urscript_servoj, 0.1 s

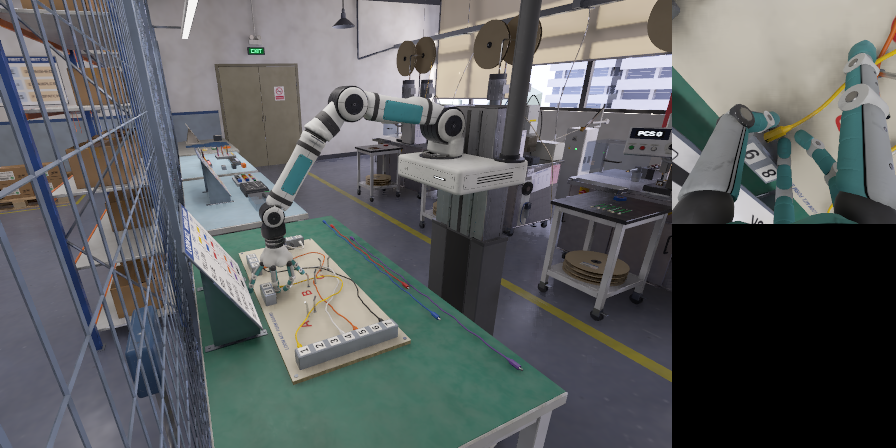R joints 3 70 75 0 35 -101, 668 -31 842, 0 0 -100, -14 99 0, 26, tips 0 -23 146, 101 -33 139, 13 18 147, -10 15 147, -90 -29 145. Torso joints 856. Base. Camera 883 986 1443, -36 -86 -36, -92 40 -4
servoj([0.0527, 1.2267, 1.3114, -0.0003, 0.6028, -1.7631])
rq_move(213)
set_thumb([0.000, -0.023, 0.146])
set_index([0.101, -0.033, 0.139])
set_middle([0.013, 0.018, 0.147])
set_ring([-0.010, 0.015, 0.147])
set_little([-0.090, -0.029, 0.145])
set_torso([0.856])
set_base([0.000, 0.000, 0.0000])

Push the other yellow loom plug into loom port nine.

servoj([0.0528, 1.2277, 1.3093, -0.0011, 0.6042, -1.7611])
rq_move(215)
set_ring([-0.013, 0.013, 0.145])
